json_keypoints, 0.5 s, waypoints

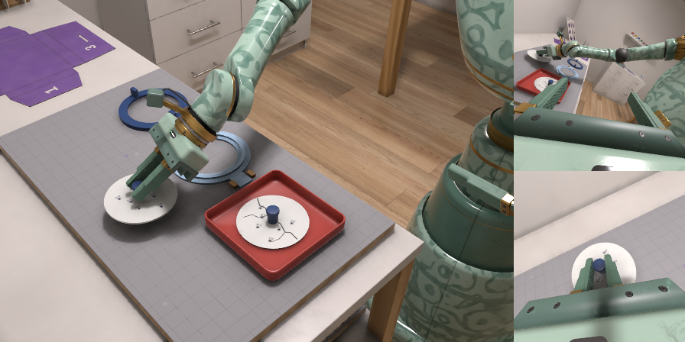R 644 -406 76, 74 -31 -60, -40 -92 -1, 20. L 429 40 262, -20 -98 -7, -93 16 33, 110. Camera 1001 158 671, -57 -49 -66, -65 76 -1
{"right": {"points": [556.1, -368.7, 148.0, 652.3, -387.6, 76.0, 636.4, -424.3, 75.5]}, "left": {"points": [452.1, 157.0, 270.2, 368.3, 50.1, 283.5, 489.1, 29.1, 240.2]}}

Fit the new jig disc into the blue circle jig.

{"right": {"points": [423.5, -371.0, 155.0, 514.5, -405.8, 83.4, 499.3, -431.7, 83.0]}, "left": {"points": [451.8, 156.9, 270.4, 368.0, 50.0, 283.6, 488.8, 29.0, 240.4]}}
